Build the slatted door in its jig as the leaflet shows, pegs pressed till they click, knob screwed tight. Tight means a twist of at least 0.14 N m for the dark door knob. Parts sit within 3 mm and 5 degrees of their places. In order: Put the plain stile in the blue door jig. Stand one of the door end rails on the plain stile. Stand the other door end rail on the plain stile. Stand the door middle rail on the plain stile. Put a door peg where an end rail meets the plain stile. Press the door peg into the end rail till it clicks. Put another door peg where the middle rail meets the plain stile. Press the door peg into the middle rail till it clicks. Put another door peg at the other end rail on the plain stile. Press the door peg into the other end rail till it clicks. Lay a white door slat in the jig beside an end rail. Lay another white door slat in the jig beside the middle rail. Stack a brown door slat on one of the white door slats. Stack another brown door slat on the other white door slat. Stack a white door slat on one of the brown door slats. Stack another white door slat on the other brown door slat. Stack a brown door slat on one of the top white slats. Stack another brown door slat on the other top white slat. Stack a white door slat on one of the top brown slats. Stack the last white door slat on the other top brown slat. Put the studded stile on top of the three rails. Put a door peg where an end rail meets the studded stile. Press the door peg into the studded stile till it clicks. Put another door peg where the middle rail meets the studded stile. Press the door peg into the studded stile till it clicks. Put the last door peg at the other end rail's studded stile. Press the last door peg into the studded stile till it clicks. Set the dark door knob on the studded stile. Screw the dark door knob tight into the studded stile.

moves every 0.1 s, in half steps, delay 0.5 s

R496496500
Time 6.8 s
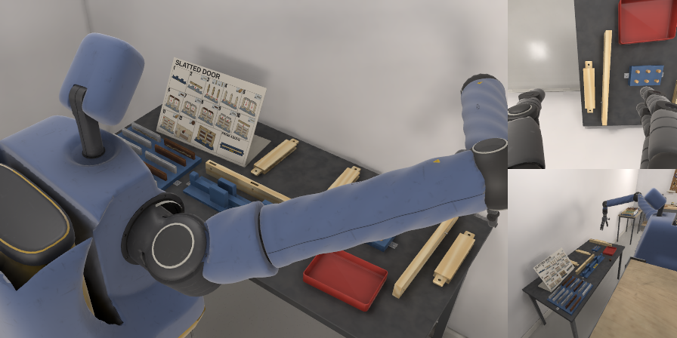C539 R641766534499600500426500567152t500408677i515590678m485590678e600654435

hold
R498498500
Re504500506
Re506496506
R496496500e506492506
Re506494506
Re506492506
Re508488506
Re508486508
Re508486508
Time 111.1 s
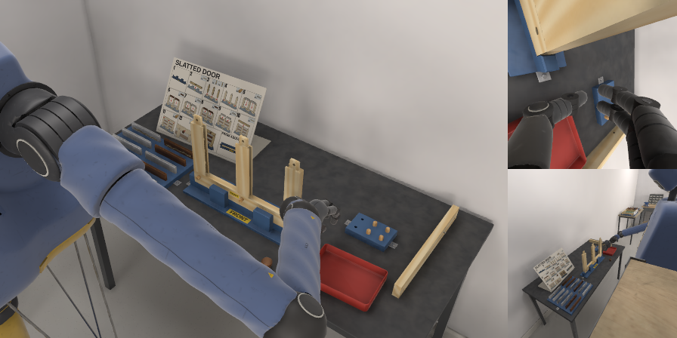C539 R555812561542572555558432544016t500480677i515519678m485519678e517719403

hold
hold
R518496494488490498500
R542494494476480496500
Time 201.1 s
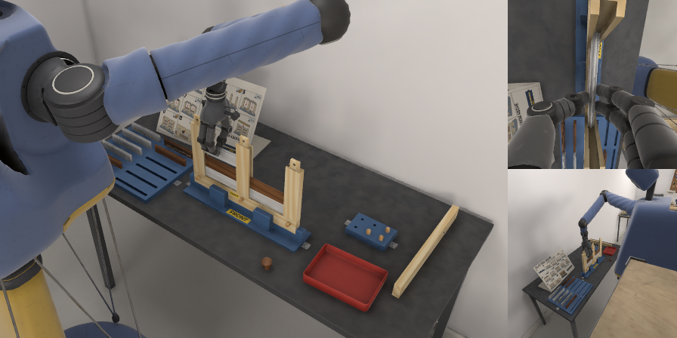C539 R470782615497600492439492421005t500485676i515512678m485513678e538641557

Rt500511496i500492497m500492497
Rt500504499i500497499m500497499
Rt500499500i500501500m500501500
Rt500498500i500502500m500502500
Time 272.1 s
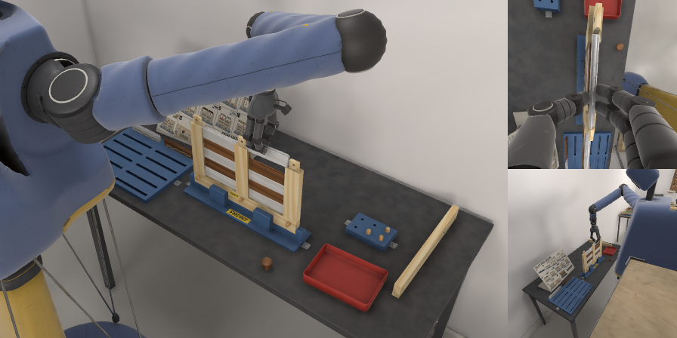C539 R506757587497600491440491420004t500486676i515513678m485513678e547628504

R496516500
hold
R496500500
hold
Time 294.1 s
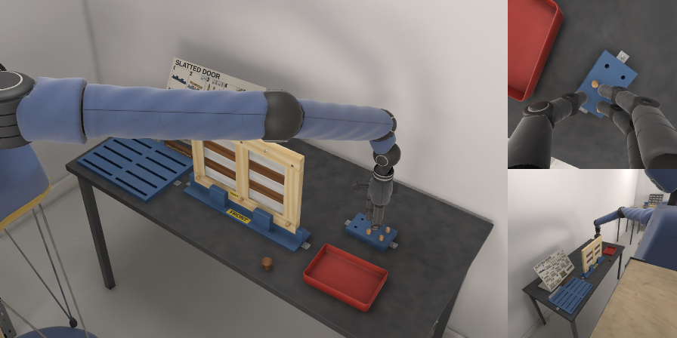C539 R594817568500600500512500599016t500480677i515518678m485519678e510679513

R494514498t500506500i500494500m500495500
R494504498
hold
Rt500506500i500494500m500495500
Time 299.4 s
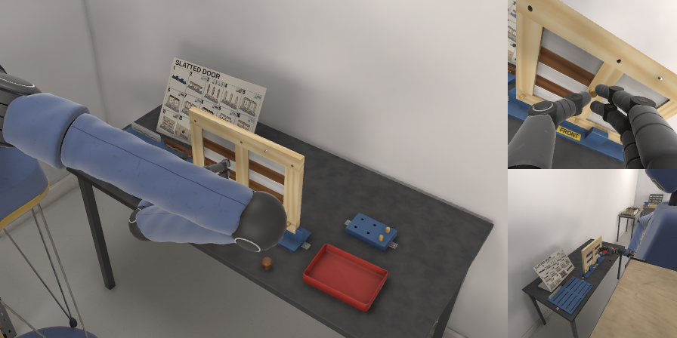C539 R474774584557528577580461455002t500486676i515514678m485507676e501705457

R464488518514502504500e462562478
R458486520516502504500e458568482
R456484520516502504500e454570486
R456484522516502504500e454568490
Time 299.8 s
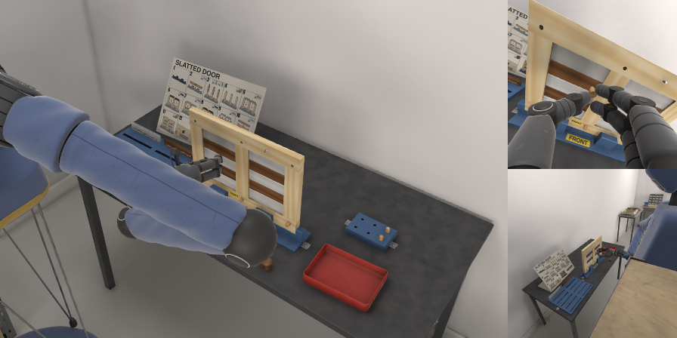C539 R469773587558525578580466451002t500486676i515514678m485507676e497716456

R456486522518502504500e454566494
R446480532522502506500e444580506
R426474548530502510500e424604522
R424472562534502510500e414610532
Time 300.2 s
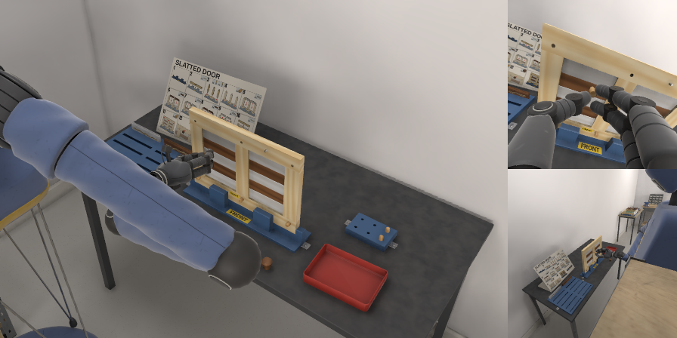C539 R461770591559518579580475446002t500486676i515514678m485507676e486734453

R450476568528502508500e420590526
R482484562518500504500e442558510
R506492546510500502500e464530494
R512496526e484510488
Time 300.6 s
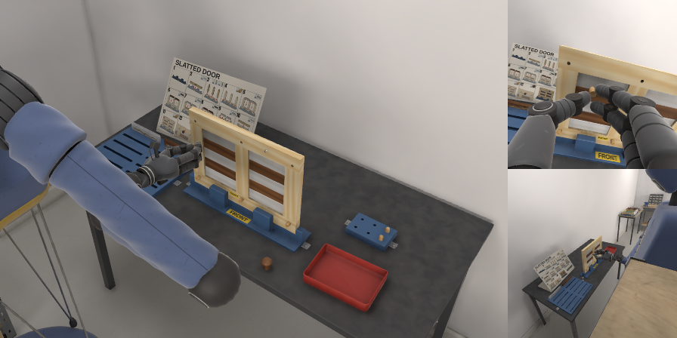C539 R450766598559510580580488442002t500486676i515514678m485507676e473752455

R506496510e498498488
R500498502500498498500
hold
hold
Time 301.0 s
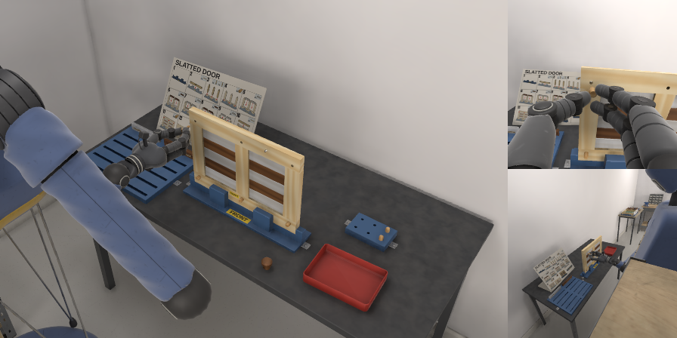C539 R445763611561501580580500439002t500486676i515514678m485507676e459768459

hold
hold
R496498498
hold
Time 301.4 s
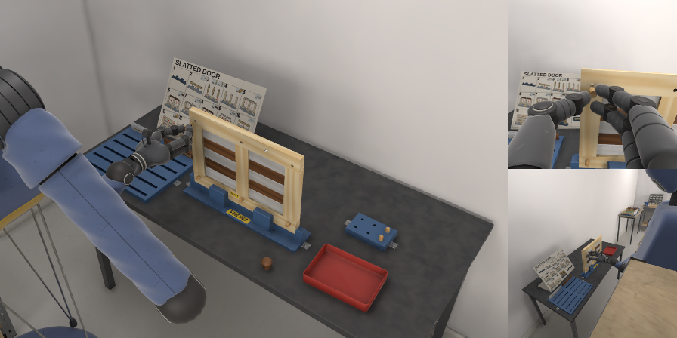C539 R446763612560500580580500440002t500486676i515514678m485507676e458768458

hold
R496496500
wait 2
R498498504500504500500e488512502
R500498510500508500500e468528508
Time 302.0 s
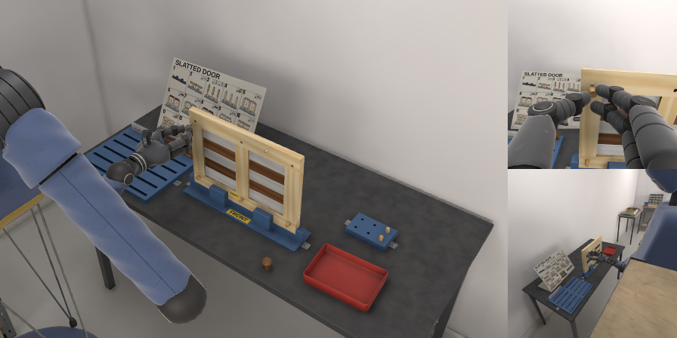C539 R446763612560500580580500440002t500486676i515514678m485507676e458768458

R500498514502510500500e458536512
R500496512502510498500e460532510
Re474520504
R498496502
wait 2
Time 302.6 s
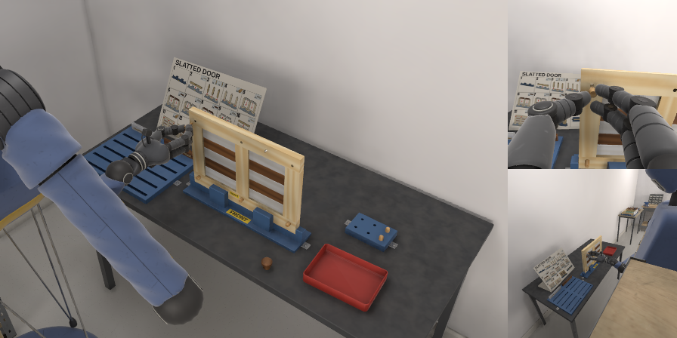C539 R446763613563500578578500437002t500486676i515514678m485507676e452773460

R500498504e496500494
R504498508e490504490
R506496508e488504490
R504498508e488504490
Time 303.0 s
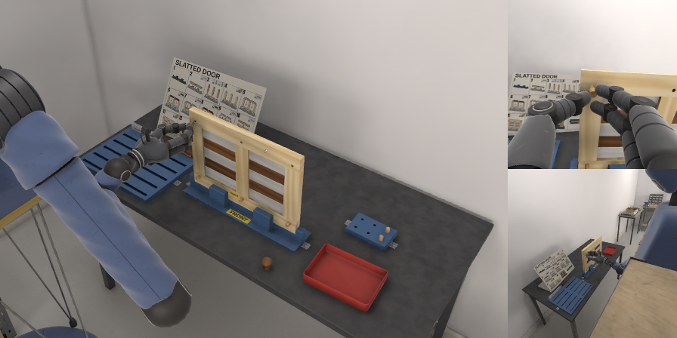C539 R447763614565499576576500435002t500486676i515514678m485507676e448776461

R504498508e488506490
R502498508e488506492
R500496504e494502492
hold
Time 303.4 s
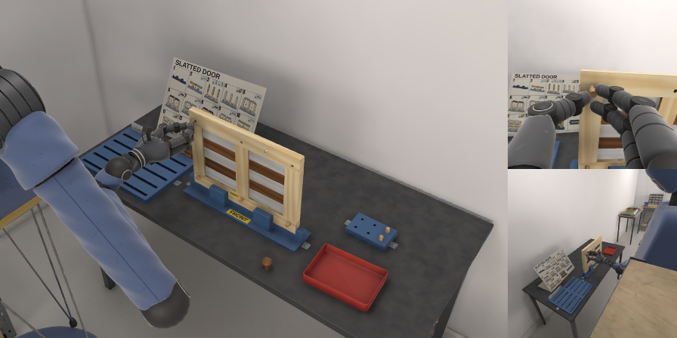C539 R448763616565499576576500435002t500486676i515514678m485507676e446778460

R498498500
hold
R498496502
R502496508498500502500
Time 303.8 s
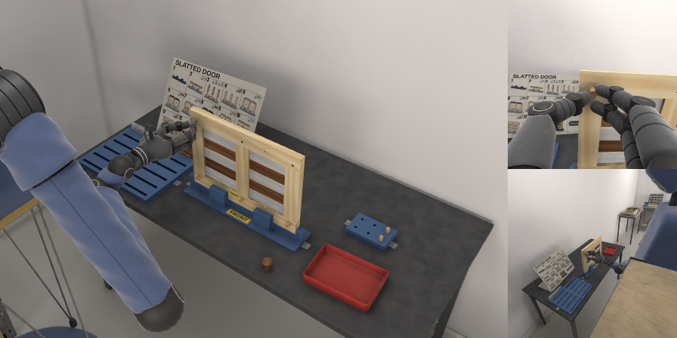C539 R449763617566499576576500434002t500486676i515514678m485507676e443779459

R508494514496500502500
R510494516496500502500
R508496514496500502500
R504496508
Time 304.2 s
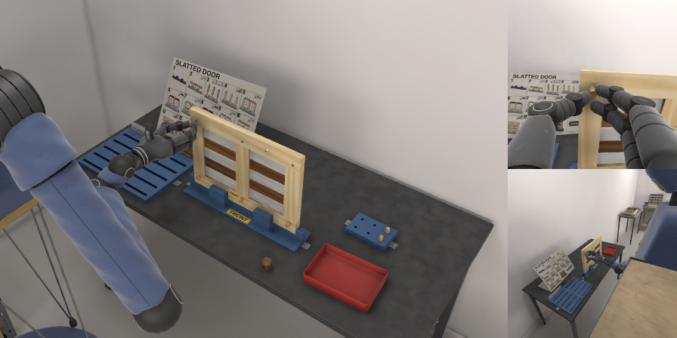C539 R449763617565499576576500435002t500486676i515514678m485507676e443779459

hold
hold
Rt500502500i500496499
Rt500501500i500499500
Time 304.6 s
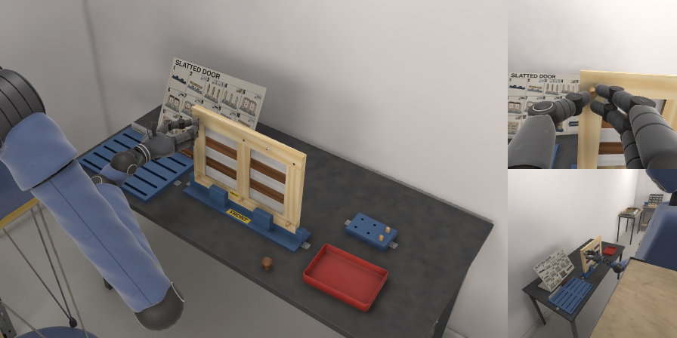C539 R451762620565502576576500435002t500486676i515514678m485507676e444780462

Rt500498500i500501500m500502500
Rt500497499i500503499m500503500
Rt500497499i500503499m500504500
hold
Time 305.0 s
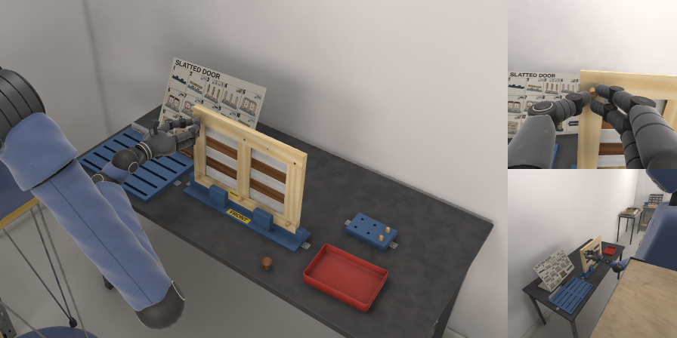C539 R451762621565503576576500435002t500486676i515514678m485507676e444780462

Rt500499500m500504500
Rm500505501
R490498492t500499500
R478498476
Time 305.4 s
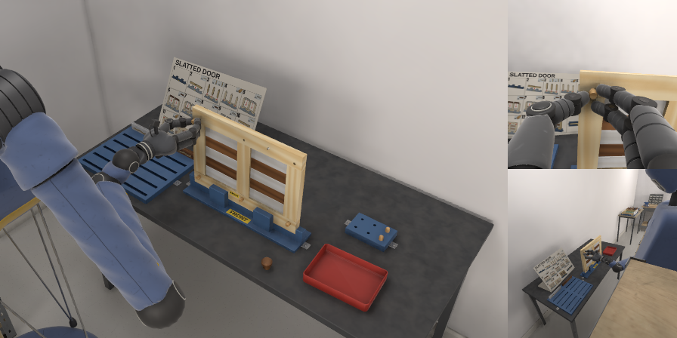C539 R452762621565503576576500435007t500483676i515516678m485510676e444779462

R470498462t500499501m500502501e464508454
R472498458e458506444
R486494462502498500500m500502501e486490450
R510490472502496500500
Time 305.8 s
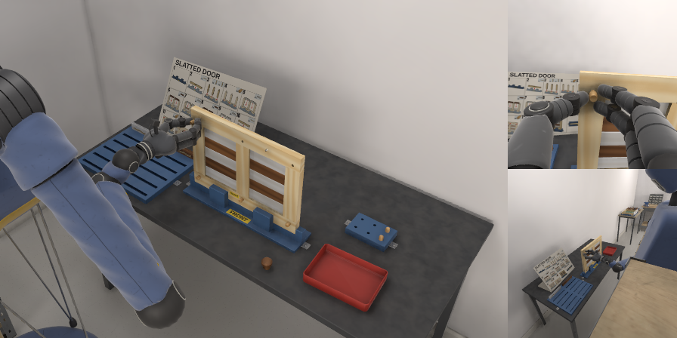C539 R451762620565503576576500435011t500482676i515518678m485514677e444780462

R526490488502496500500
R524492506
R514496518
R510494520
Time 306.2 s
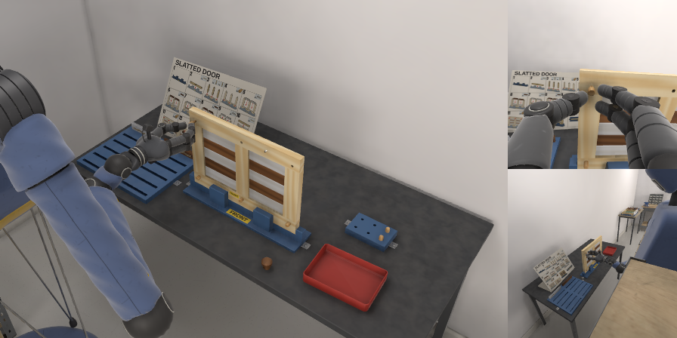C539 R447762612565503576576500435013t500481677i515518678m485516678e438780453

R510496518
R510496516
R512498516t500499500
R512496518
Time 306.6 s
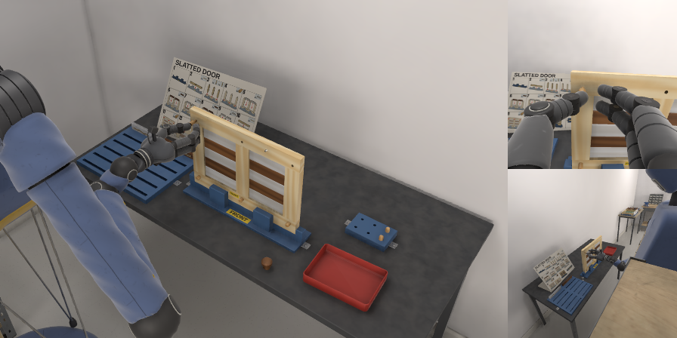C539 R452761613564502577577501436013t500481677i515518678m485517678e443776451

R512496518
R514496520t500497501
R512496516t500496502
R508496512t500495502
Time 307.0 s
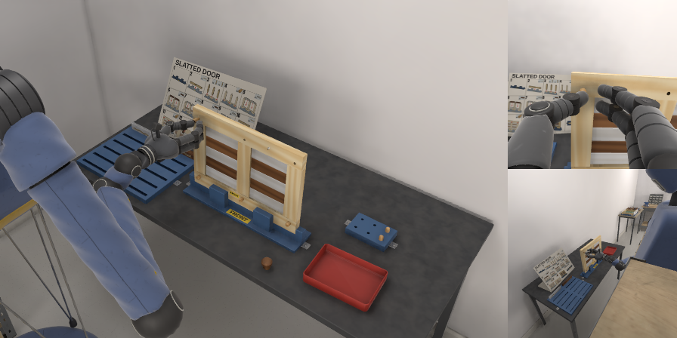C539 R454761616563502577577501437012t500482676i515518678m485517678e445776453

Rt500494503
Rt500493504
hold
R502498502t500492504e504498502
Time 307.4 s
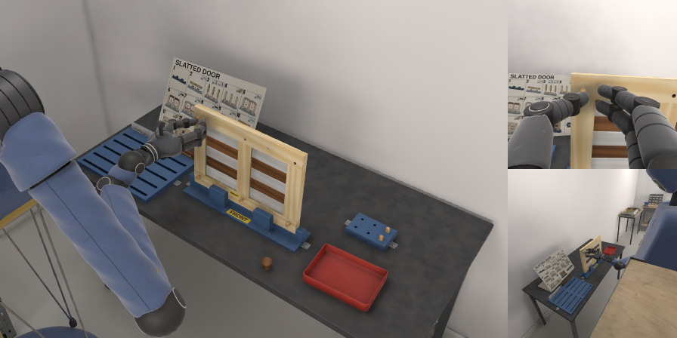C539 R455760618563502578578501437011t500484675i515518678m485517678e446776455

R490498484t500491504e496498490
R474498464t500490504i500501500m500502500e484500472
R456498446t500492503e472500456
R458500430496502498500t500501499m500501500e480488440
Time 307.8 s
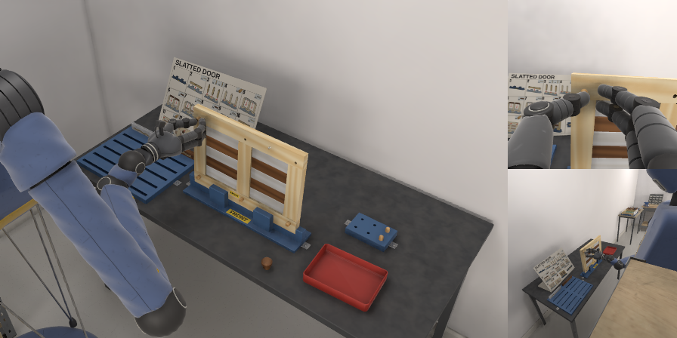C539 R455760618563503578578501437010t500484674i515518678m485517678e446776455

R478508420488500494500t500505498e502466426
R510522416476498490500e536434416
R542532412464496486500e568400410
R558534418460496486500e582384418
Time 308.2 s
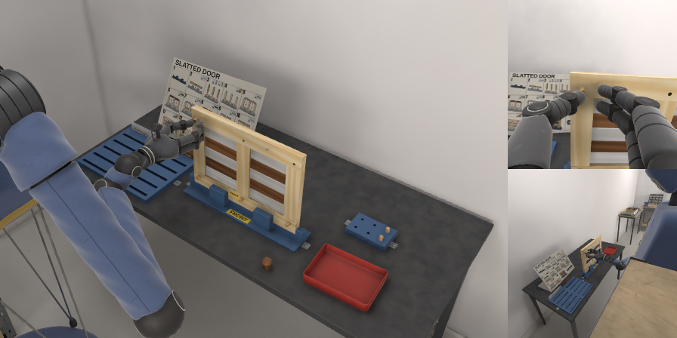C539 R451761612563503577577501437021t500475679i515518678m485518678e443776450

R556530432462496488500
R542522452470496490500
R528512470480496494500
R514506482488498496500
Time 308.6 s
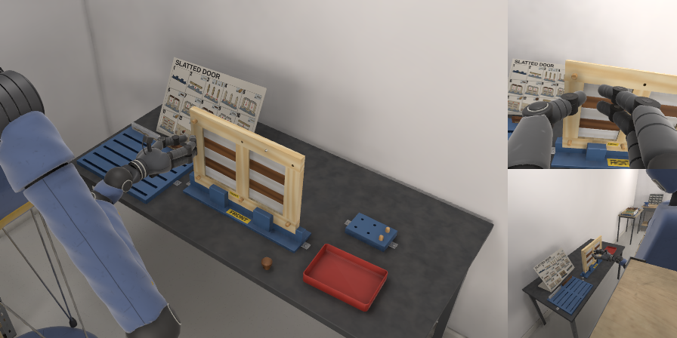C539 R452765594562511577578486439017t500479677i515519678m485518678e449764433

R504500492
hold
hold
hold
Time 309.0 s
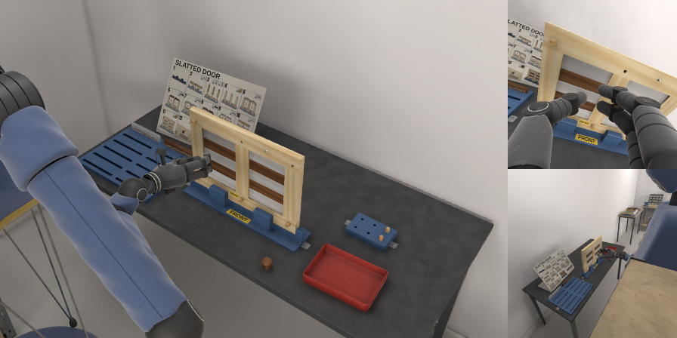C539 R462771583561523576578468447017t500479677i515519678m485518678e461746423

B501498500
B505490500
B510479501
B514470501
B517464501
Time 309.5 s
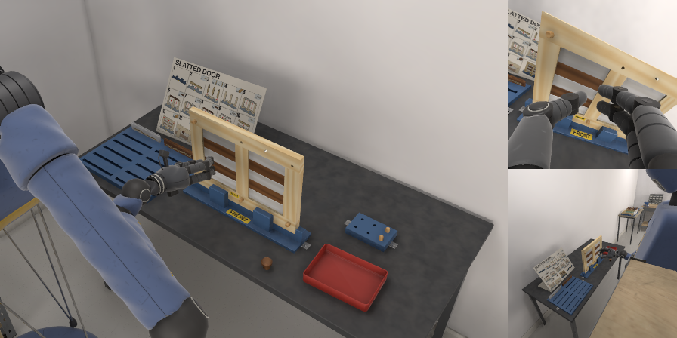C539 R463771582561524575578466448017t500479677i515519678m485518678e462744423

B519460501
R496496502500500500500 B519460501
B517464500
R492494502 B514472500
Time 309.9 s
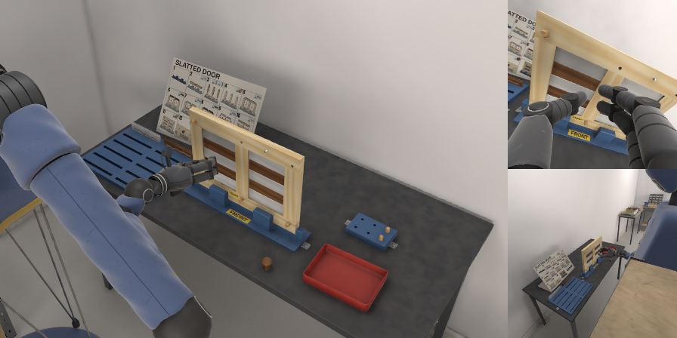C539 R468771581561524575578466448017t500479677i515519678m485518678e471743421

B509482500
hold
hold
hold
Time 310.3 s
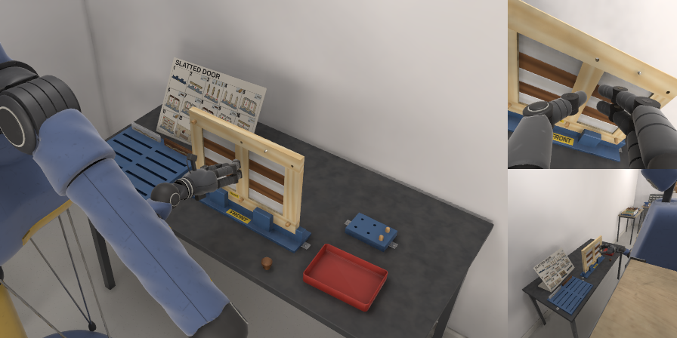C539 R487772578561524576578466448017t500479677i515519678m485518678e488744418

hold
hold
R516506482492498496500
R530514464482496494500
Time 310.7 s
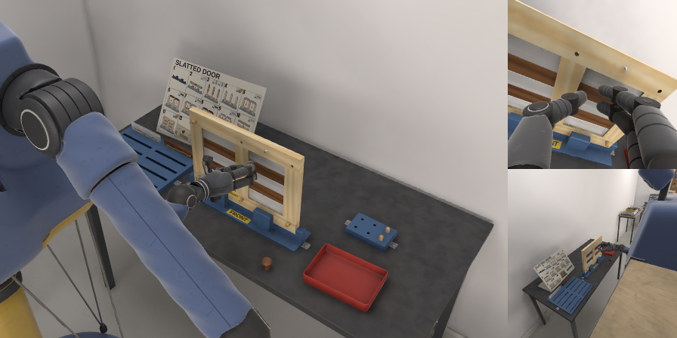C539 R493771577561524576578466448017t500479677i515519678m485518678e492745417

R546520448474492490500e554380456
R556526440470490488500
R560528438468488488500
R566528444466486488500
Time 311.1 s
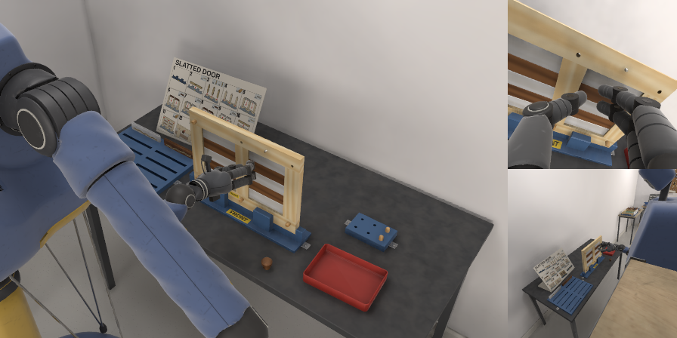C539 R493771577561524576578466448017t500479677i515519678m485518678e493744417

R568528446464486486500
R576528450460482486500
R588532454456478486500
R598532464452474484500
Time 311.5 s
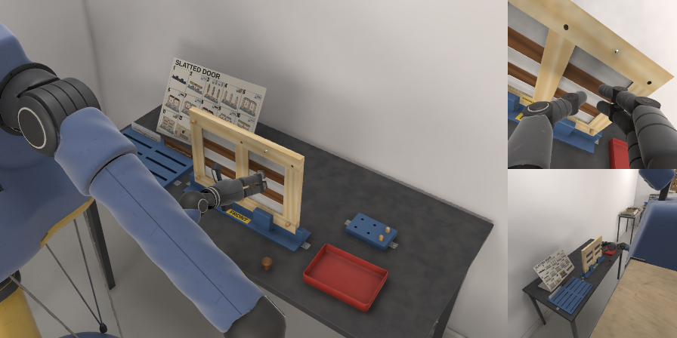C539 R502776567559532574578453458017t500479677i515519678m485518678e502724410

R600532476450472486500
R602528488452470488500
R602524502454470490500
R600524512454470494500
